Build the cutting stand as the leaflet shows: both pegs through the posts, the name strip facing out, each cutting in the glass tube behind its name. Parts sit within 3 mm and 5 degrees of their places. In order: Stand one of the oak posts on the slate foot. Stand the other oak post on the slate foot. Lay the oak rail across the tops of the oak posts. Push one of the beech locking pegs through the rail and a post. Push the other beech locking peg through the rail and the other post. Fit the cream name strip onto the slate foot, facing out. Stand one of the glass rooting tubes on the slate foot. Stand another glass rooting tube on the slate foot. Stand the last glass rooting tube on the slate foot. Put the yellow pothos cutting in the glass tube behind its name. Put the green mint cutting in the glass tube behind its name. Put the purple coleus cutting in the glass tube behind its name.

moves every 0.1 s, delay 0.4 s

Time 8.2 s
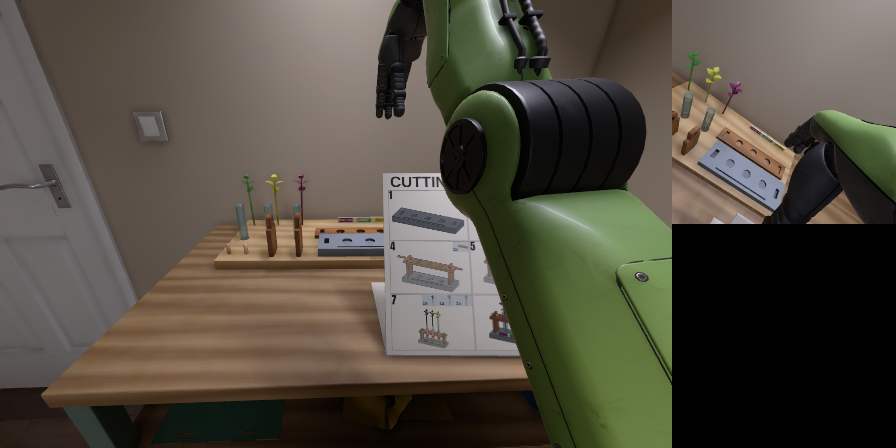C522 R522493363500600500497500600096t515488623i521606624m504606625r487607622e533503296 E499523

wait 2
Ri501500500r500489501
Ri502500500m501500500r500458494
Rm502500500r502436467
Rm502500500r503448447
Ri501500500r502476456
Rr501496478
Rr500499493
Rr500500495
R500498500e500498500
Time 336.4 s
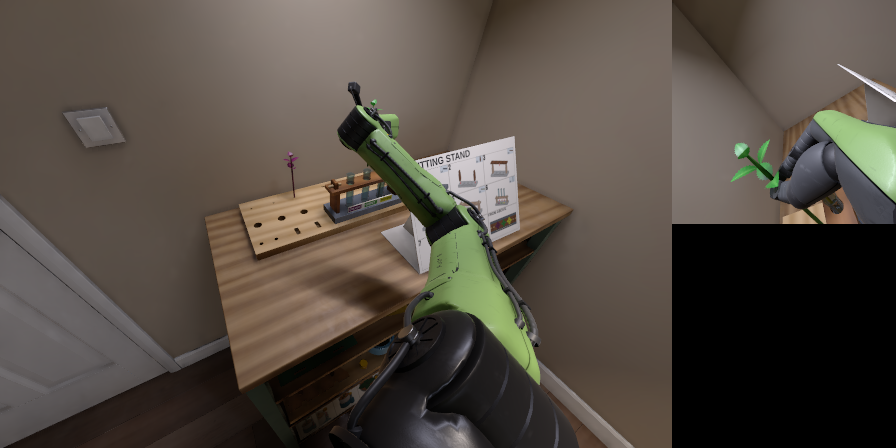C540 R527557428479536591598504521000t515536625i517552626m507544569r490541561e559578338 E451540

R500530500500499500500
R499530500500498500500
R499530500500498500500
R500529500499497500500
R500523500
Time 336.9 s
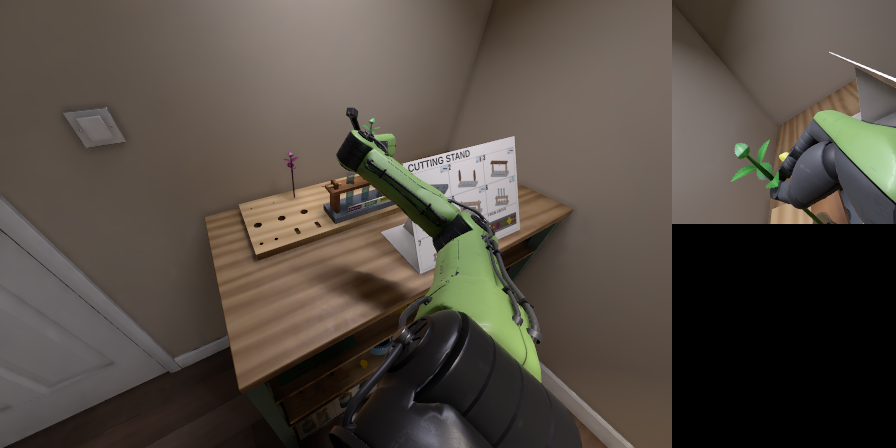C540 R527571428480536591598504520000t515536625i517552626m507544569r490541561e564581335 E451540

R500516500500498500500
R499511500500498500500
R499508500
R499505500
hold
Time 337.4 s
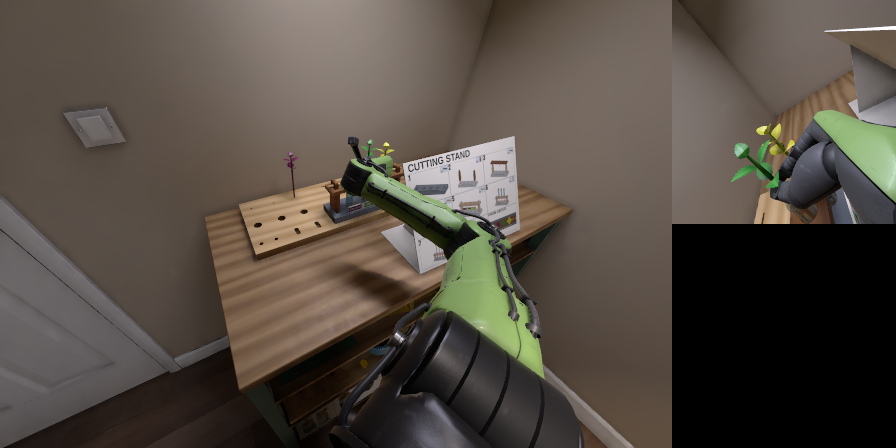C540 R527585428476536590597504524000t515536625i517552626m507544569r490541561e568582332 E451540

R500500500500500500500
hold
Rt500505499i500500499
Rt500502499
Rt500499500i500501500
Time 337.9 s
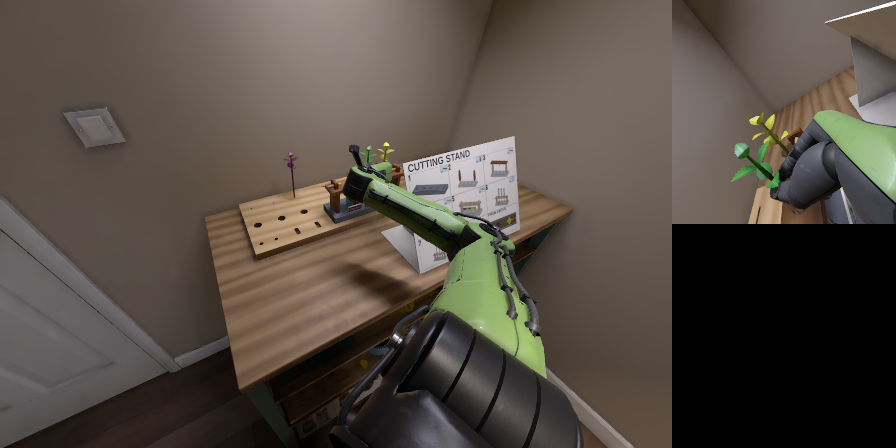C540 R527588428475536590597504525000t515536625i517552626m507544569r490541561e568583331 E451540

Rt500498500i499503501
Rt500497500i499505501
Rt500497500i499506501
hold
hold
hold
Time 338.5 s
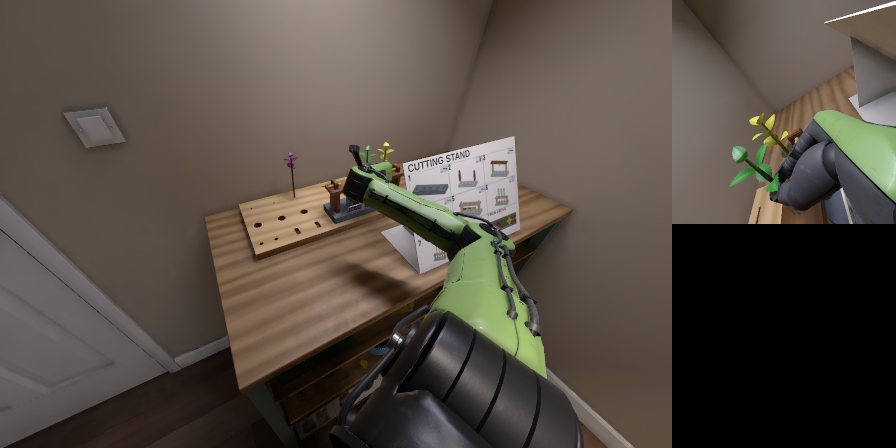C540 R527588428475536590597504525000t515533625i516552626m507544569r490541561e568582331 E451540

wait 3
Rt500499500i499506501
Rt500493499i498516500m500500503r500499503
Ri498517501m500500504r500499504
Rt501495500i499512500m500500504r500499504
Rt500501500i500502499
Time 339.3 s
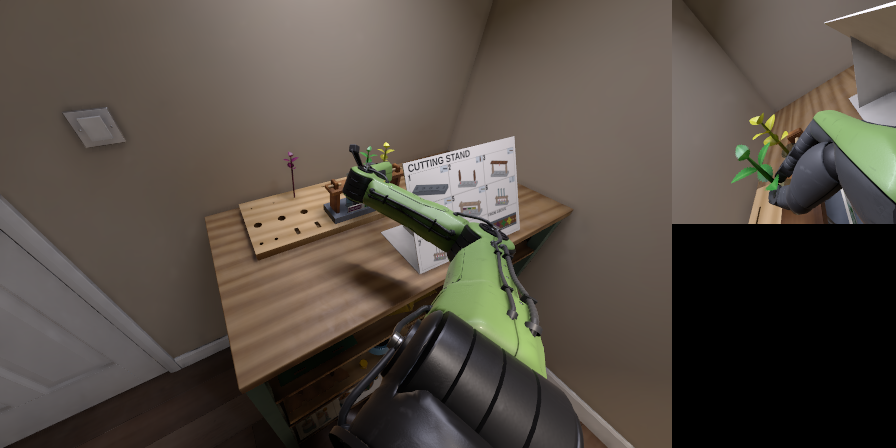C540 R527588428475536590597504525003t515530625i516553626m507544569r490541561e568583331 E451540

Rt500503500m500500502r500500502
Rr500500501
hold
Rt500501500
hold
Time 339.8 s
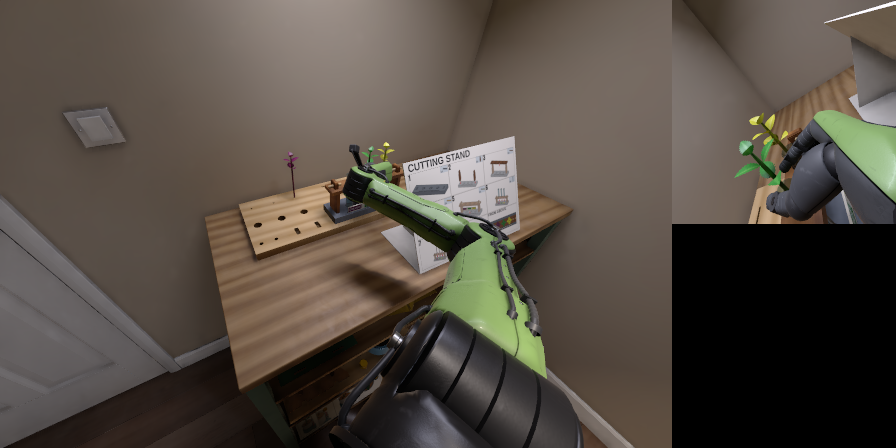C540 R527588428475536590597504525014t515526625i515566626m507544573r490540565e568583331 E451540

hold
hold
hold
R499499500
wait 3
R501500493501501499500
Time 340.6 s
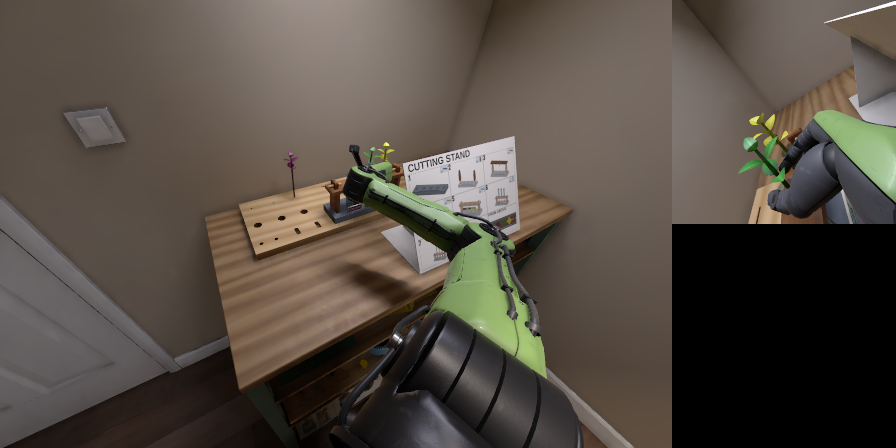C540 R527588428475536590597504526012t515528625i515566626m507544574r490540566e568583331 E451540

R503500486502502499500
R505500480503503498500
R504500477503504498500t500499500i500502500
R499498475502503497500
R492495473501501497500
R477490474498495497500t500499500
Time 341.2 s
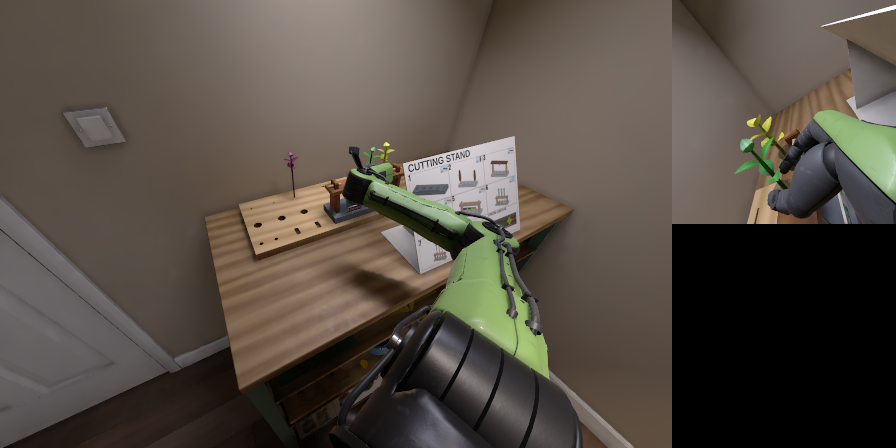C540 R528588424477535591597503524012t515528625i515566626m507544574r490540566e572579331 E451540

R462486478496489498500
R451485489495483501500
R444486501496480502500
R443487514499478503500
R444488523502478502500
